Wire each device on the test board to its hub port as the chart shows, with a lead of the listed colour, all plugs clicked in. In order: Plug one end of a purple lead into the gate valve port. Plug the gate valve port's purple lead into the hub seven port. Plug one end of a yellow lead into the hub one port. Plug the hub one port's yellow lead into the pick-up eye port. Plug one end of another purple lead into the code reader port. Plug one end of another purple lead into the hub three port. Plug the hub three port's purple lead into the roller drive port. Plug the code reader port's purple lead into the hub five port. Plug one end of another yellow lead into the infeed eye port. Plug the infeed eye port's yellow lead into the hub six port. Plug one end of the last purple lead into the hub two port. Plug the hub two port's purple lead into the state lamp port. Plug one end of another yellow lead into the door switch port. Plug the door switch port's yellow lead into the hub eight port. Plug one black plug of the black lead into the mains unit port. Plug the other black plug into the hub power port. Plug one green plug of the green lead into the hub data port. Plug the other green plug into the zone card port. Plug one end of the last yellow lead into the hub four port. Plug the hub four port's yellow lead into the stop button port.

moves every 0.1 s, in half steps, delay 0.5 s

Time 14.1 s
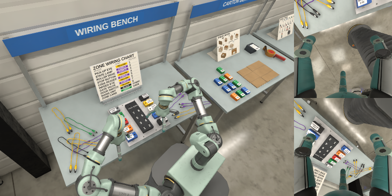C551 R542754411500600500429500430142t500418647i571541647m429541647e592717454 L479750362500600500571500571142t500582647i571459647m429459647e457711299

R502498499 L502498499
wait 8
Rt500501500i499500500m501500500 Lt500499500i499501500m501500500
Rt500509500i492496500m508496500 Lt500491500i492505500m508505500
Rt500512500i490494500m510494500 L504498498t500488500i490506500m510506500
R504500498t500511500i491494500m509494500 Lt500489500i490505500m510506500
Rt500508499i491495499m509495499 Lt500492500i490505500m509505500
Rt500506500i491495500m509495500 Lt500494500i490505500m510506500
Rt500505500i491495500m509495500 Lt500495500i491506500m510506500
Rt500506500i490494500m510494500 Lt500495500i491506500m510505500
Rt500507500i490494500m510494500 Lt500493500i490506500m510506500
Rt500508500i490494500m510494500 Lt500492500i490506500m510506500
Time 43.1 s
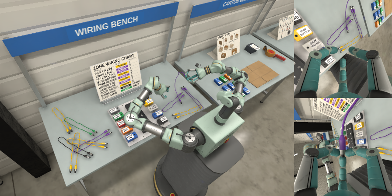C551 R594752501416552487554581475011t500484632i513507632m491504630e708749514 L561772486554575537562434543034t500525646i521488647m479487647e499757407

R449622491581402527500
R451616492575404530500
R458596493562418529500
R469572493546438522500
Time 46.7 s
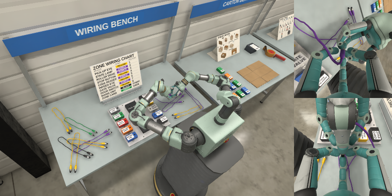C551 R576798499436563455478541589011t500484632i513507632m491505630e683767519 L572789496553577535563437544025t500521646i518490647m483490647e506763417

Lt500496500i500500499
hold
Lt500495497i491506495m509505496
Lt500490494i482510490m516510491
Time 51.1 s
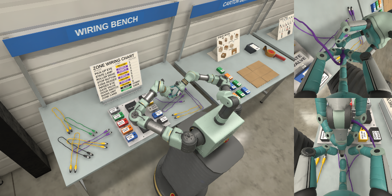C551 R576798498437563455478541589029t500477632i520511633m481511632e683767519 L572789495553577535563437544009t500512646i511494647m489494646e505763417

R616514545521516446500 L481472486470462495500
R635524548529522429500 L482476488453438491500
R639534548534526421500 L485484491440418490500
R629556546539528417500 L488490492433402491500t500489494i482510489m516509490
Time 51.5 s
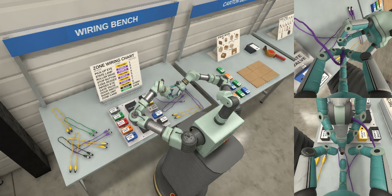C551 R578798500437563456478541589029t500477632i520511633m481511632e685767519 L572789495553577535563437544009t500512646i511494647m489494646e505762417

R614578539541530420500 L489494494432394492500t500487493i480511488m518510489
R588586530538528430500 L491496495433388495500t500485492i478512486m520511487e528472541
R565580521533524443500 L490496496436384496500t500485491i478512485m521511486e531470543
R538556513523516462500 L491496495442382500500
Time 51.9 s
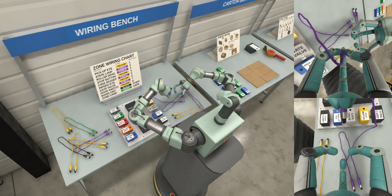C551 R596801508454583468496534594029t500477632i520511633m481511632e694755519 L569785494548581533550444566009t500512646i511494647m489494646e505757418

R519532505515508479500 L491496493445380503500
L492496492450378505500
R503502497 L491494493454376508500
L491496495459376511500
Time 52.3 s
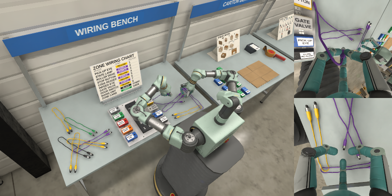C551 R614813515487599491520511597029t500477632i520511633m481511632e691750520 L567785493536590525501473596008t500512646i511494647m489495646e508752424

L491496495465376515500
L491498495470378517500
L491496495475384519500e535482533
L493496494481406517500e531488528
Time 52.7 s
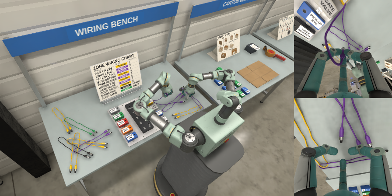C551 R618819516500600500526500597029t500477632i520511633m481511632e688750520 L565785492522596515443500582008t500511645i511494646m489494646e513747429

L494496496488434512500
L498498496492462508500
Lt500489495i483509490m516508491
Lt500490495m515508491
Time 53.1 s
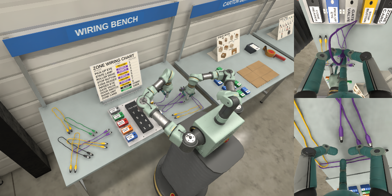C551 R618819516500600500526500597029t500477632i520511633m481511632e688750521 L563785492508599506405506529008t500511645i511494646m489495646e518743434

hold
hold
R498502496
R493508494
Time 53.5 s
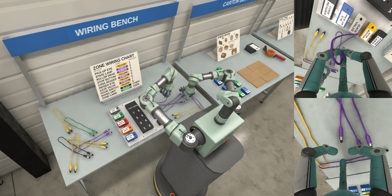C551 R618819516500600500526500597029t500477632i520511633m481511632e688750521 L562785491500600500400500493008t500511645i511494646m489494646e521742437

R485522489500498500500
R477538486500496500500
R476552484500494500500
R479560487
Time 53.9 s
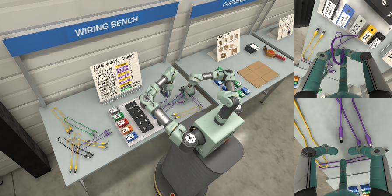C551 R618819516500600500526500597029t500477632i520511633m481511632e688750521 L562785491500600500400500492009t500512646i511494647m488495646e521742437

R487558490500496500500
R493548494
R498536496
R500524496
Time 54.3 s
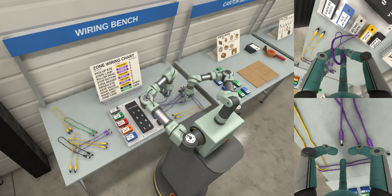C551 R616824515500600500524500597029t500477632i520511633m481511632e685753521 L562785491500600500400500492009t500512646i511494647m488495646e521742437

hold
R498506496
hold
Rt500504500i496498500m503498500
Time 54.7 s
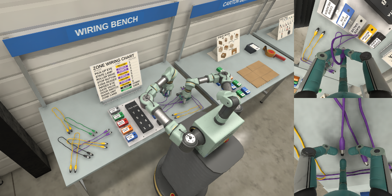C551 R614832514500600499523501597029t500477632i520511633m481511632e682757521 L562785491500600500400500492009t500512646i511494647m488495646e521742437

Rt500505500m504498500
Ri496498500m504498500
Rt500504500i496498500m504498500
Rt500500499i498499499m502499499
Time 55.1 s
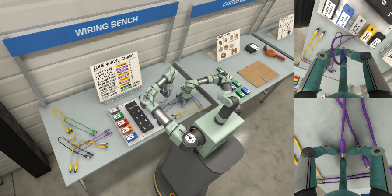C551 R614834514500600500523500597029t500477632i520511633m481511632e682759521 L562785491500600500400500492009t500512646i511494647m488495646e521742437

Rt500503498i494497497m505496497
Rt500504497i493496495m506496495
Rt500505497i493496495m507496495
Rt500505497i493495495m506497496
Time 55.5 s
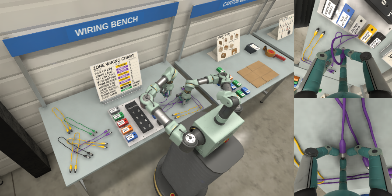C551 R614835514500600500523500597020t500482632i516509633m484509632e682759521 L562785491500600500400500492009t500512646i511494647m488495646e521742437

Ri495495497m505498498
R501496497t500506498i494494497
R501490497
R501482497i495494496m504498498
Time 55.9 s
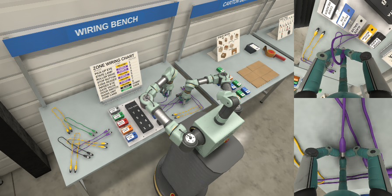C551 R614835514500600500523500597014t500484631i512508630m488507630e682759521 L562785491500600500400500492009t500512646i511494647m488495646e521742437

R499466498t500504498i496494497m503498499
R499452498t500504497i496494496
R498450496t500506496i494493495m504497497
R498456496m505497497
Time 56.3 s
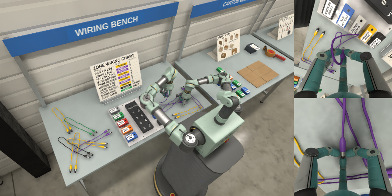C551 R614834514500600500523500597013t500484631i512508631m489507630e682759521 L562785491500600500400500492009t500512646i511494647m488495646e521742437

R500472496
hold
R501492497
hold
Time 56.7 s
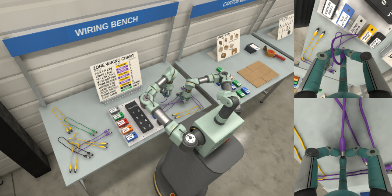C551 R614829514500600500523500597013t500484632i512508631m489506631e683756521 L562785491500600500400500492009t500512646i511494647m488495646e521742437

hold
Ri494492495m504498498
R499496498 L498498496
R495488498499498503500 L491502493
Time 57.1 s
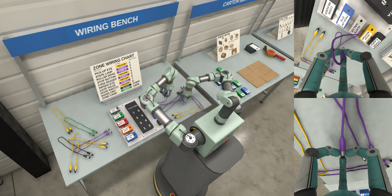C551 R614826514500600500523500597013t500484632i513508631m489506630e683754521 L562785491500600500400500492009t500512646i511494647m488495646e521742437

R488476498497496508500 L478508490
R471446497491490519500 L448526480
R451414497483484531500 L416542470
R427390496475478543500 L388560460
R407384495471474551500 L375570454
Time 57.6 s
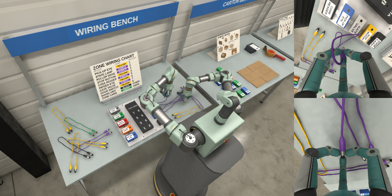C551 R614826514500600499523500597013t500484632i513507631m489506631e683754521 L562785491500600500400500492009t500512646i511494647m488495646e521742437

R383400494471472555500 L387576458
R365420493473472559500t500508495i493491494 L410576466
R356442493474474558500t500509494i492490492m505496496 L443570478
R361454493477478555500i491489491m506495495 L469560487
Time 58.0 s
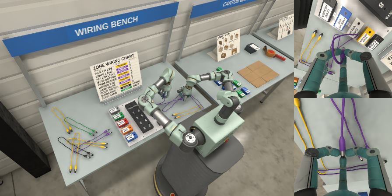C551 R609818514490599494517508598013t500484632i513507632m489506631e685752521 L555789489500600500400500492009t500512646i511494647m488495646e514745430

R391468493483484544500t500510493i490489491m507495495 L486540493
R426478494489490531500m506496496 L496524495
R462488496
R483492496498498510500
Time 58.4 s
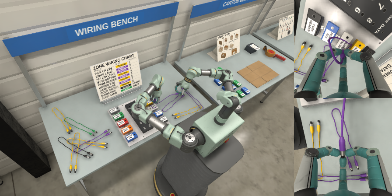C551 R594804513469592478501523597013t500484632i513507632m490506631e683752521 L539799483500600500400500492009t500512646i511494647m488495646e507751422

hold
hold
hold
hold
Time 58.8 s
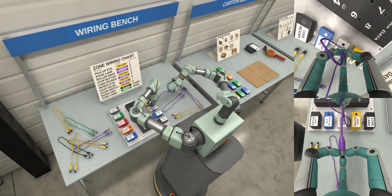C551 R575798512450579464484532593012t500484631i513507631m490506630e674758522 L535807482500600500400500492009t500512646i511494647m488495646e505756419

Ri490489490m505496497 L501502497
L499506498498500496500
R501498497 L499514498500500494500
Rt500509494i492490492m503498499 L497518499499500492500
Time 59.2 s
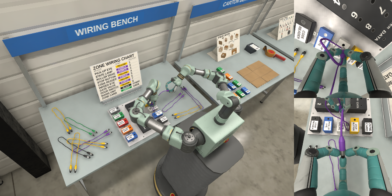C551 R572797512447576463481532593012t500484631i513507631m490506630e673760521 L535808482500600500400500492009t500512646i511494647m488495646e505756419

Rt500508495i493491494m500499501 L497522499499500492500
Rm500499500 L497522499
L499522498498500496500
L501522497
L501520497
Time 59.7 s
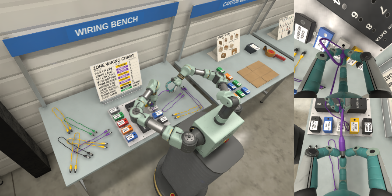C551 R572797512447576463482532593012t500484631i513507631m490506630e673760521 L535809482501600499400501492009t500512646i511494647m488495646e505757419

L501522497
L501522497
L501524497t500488493i481510488m518509489
L501522497t500486493i480511487m520510488
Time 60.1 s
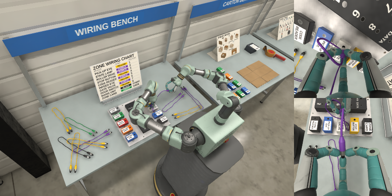C551 R572798512447577463482532593013t500484631i513507631m489506632e673760521 L535813482505600498400505492009t500512646i511494647m488495646e505760418

L500522496t500485492i478512485m521511486
Lt500485492
hold
hold
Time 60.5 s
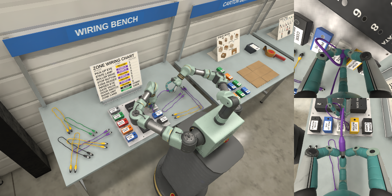C551 R572797512447577463482532593013t500484631i513507631m489506631e673760521 L535815482505600498400505492009t500512646i511494647m489495646e506762418

hold
L501510497
L501506497
L501500497
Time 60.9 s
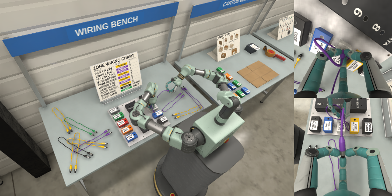C551 R573798512447577463482532593013t500484631i513507631m489506631e673760521 L535817482505600499400505492008t500512645i511495646m489495646e506763418

L500494496
L500490496
L500488496
Lt500487493i481510488m518509489
L501488497t500489494i483509489m516508490
Lt500487493i481510488m519509489
Lt500485492i479512486m521510487
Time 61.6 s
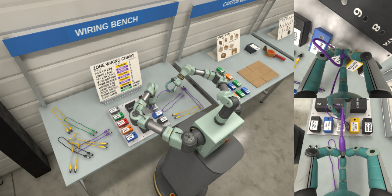C551 R572798512447577463482532593013t500484631i513507631m489506631e673760521 L535817482505600498400505492008t500512646i511495646m489495646e506762418

Lt500484491i478512485m522511486
hold
hold
Lt500486493i480511487m519510488
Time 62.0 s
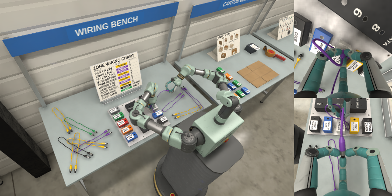C551 R572798512447577463482532593013t500484631i513507631m489506631e673760521 L535817482505600498400505492009t500512646i511494646m488495646e506762418

Lt500495497i490505494m509504494
Lt500505500i503498499m498497499
Lt500509501i507495500m493495500
Lt500509501i508495500m493494501
L500500496i506496501m494496501
Lt500501500i502498500m498498500
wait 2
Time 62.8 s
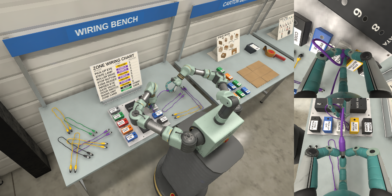C551 R572798512447577463482532593013t500484631i513507631m489506631e673760521 L535816482505600498400505492011t500514646i512494647m488494646e506762418

hold
hold
hold
hold
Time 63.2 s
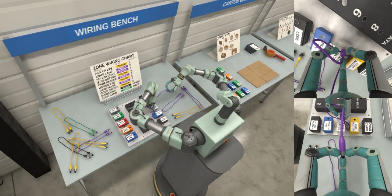C551 R572798512447577463482532593013t500484631i513507631m489506631e673760521 L535815482505600498400505492027t500522647i519489647m481489647e506762418

L501496497
L501488497
L501474497
L501458497
L501442497e500472506
L501428497
L501414497
L504408500503508497500m500501500
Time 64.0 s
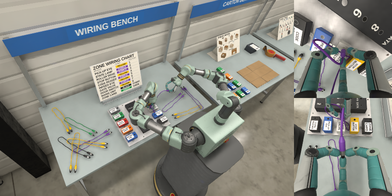C551 R572798512447577463482532593013t500484631i513507631m489506631e673760521 L535815482505600498400505492027t500521647i518489646m482489646e506762418

L508408503508522492500i500501500
L516418508514544488500t500504500i504499500m497498500
L524434516525572481500
L533448521535594479500i503498500
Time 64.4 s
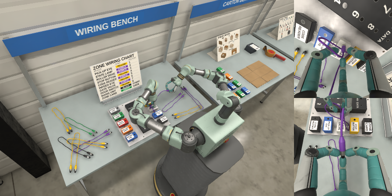C551 R572797512447577463482532593013t500484631i513507631m489506631e673760521 L535807482505600498400505492027t500521647i518489646m482489646e505756418

L537458526545606477500
L539462527552610480500
L542464528558610483500
L541464526562610487500
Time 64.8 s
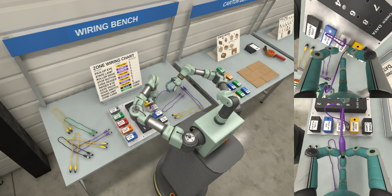C551 R572798512447577463482532593013t500484631i513507631m489506631e673760521 L536795483508600501400508501027t500522647i519489646m481489646e505749418

L541466526568608491500e495536489
L540466529574604495500e499542492
L540466529578602500500
L540464529584598504500
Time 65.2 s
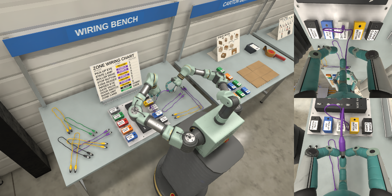C551 R572798512447577463482532593013t500484631i513507631m489506631e673760521 L541788487522597513415513551034t500525647i522487646m479487646e503749416

L542466528587594507500
L542474528592588512500
L542486528595584515500
L541500526596576517500
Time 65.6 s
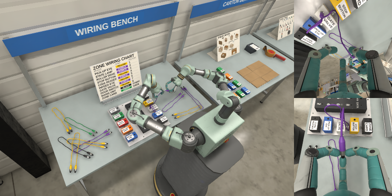C551 R572798512447577463482532593013t500484631i513507631m489506631e673759521 L549782493541587528464487592034t500525647i522487646m479487646e502755414

L538512523591568516500
L530516520575552514500
L521514513554536510500
L514506507533520506500
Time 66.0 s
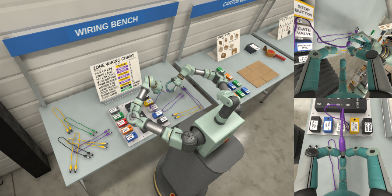C551 R572798512447577463482532593013t500484631i513507631m489506631e673759521 L555777498556573540511445583034t500525647i522487646m479487646e502762412

L507502501
hold
hold
hold
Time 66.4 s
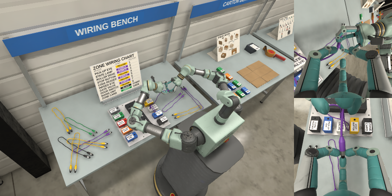C551 R572798512447577463482532593013t500484631i513507631m489506631e673759521 L561778503566557549540418541034t500525647i522487646m479487646e504772411

hold
L502500499
L507504501499500503500
L516516508500498504500
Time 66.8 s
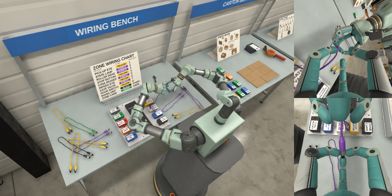C551 R572798512447577463482532593013t500484631i513507631m489506631e673759521 L562779503568553550544416531034t500525647i522487646m479487646e505773410

L525528513498498505500
L529538518498496505500
L528542516498496505500
L523540514
L516536508
L509528505
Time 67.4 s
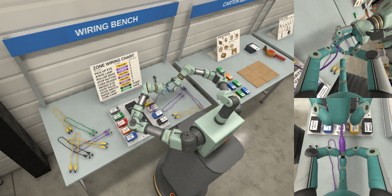C551 R572798512447577463482532593013t500484631i513507631m489506631e673759521 L563780504567554550544416531034t500525647i522487646m479487646e505774411

L505518502
hold
hold
Ri493492494m501497499 L501500497
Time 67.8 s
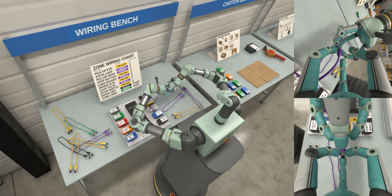C551 R572798512447577463482532593013t500484631i513507631m489506631e673759521 L567787507565556551546417533034t500525647i522487646m479487646e508777414

Lt500495500i497502500m503502500
Li496502500
Lt500494500i496502500m503502500
Lt500494500i496502500m504502500
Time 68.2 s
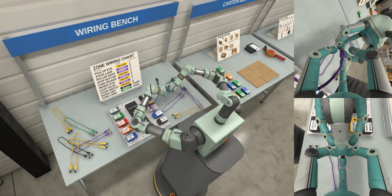C551 R572798512447577463482532593013t500484631i513507631m489506631e673759521 L568790508565557551546418533034t500525647i522487646m479487646e509778414

Lt500495500i496502500m504502500
Lt500494500i496503500m504502500
Lt500495500i496503500m504503500
Lt500495500i496503500m504503500
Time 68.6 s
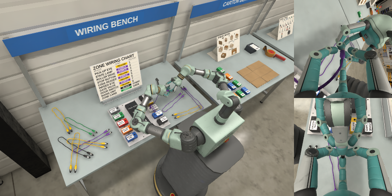C551 R572798512447577463482532593013t500484631i513507631m488506631e673759521 L568791508565557551546418533028t500521647i519489646m481489646e509778414

Lt500494500i496502500m504503500
Lt500499499i495502500m504503500
Lt500495497i494503497m505503497
Lt500489494i487508492m513508492
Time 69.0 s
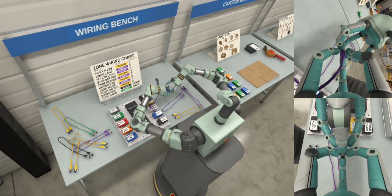C551 R572798512447577463482532593013t500484631i513507631m488506631e673759521 L568791508565557551546418533017t500514647i515491647m485491646e509778414

Lt500483490i480512486m520511486
Lt500482490i479512485m521511486
Lt500483490m520511486
Rm502499499
